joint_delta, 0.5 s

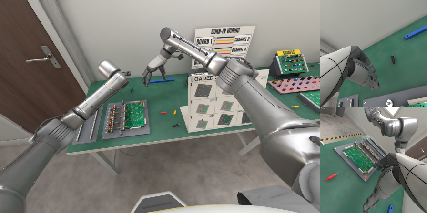R joints 73 32 -50 64 104 -84 -62, 724 -75 148, -1 0 -100, -26 97 0, 104, tips 9 -10 133, 25 112 135, 7 113 135, -11 113 131. L joints 50 25 -41 82 22 -84 59, 777 152 68, -3 -2 -100, -98 -21 4, 0, tips 18 -40 122, 19 -62 124, 6 -47 80, -11 -43 71. Torso joints 711. Base. Camera 136 -12 597, 65 -10 -75, -15 -99 0

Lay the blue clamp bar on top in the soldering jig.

R500501499500502499500500t500500500i500500500m500500500r500500500 L521480491446474515519500t500499500i500501500m500500499r500500499 B500500500
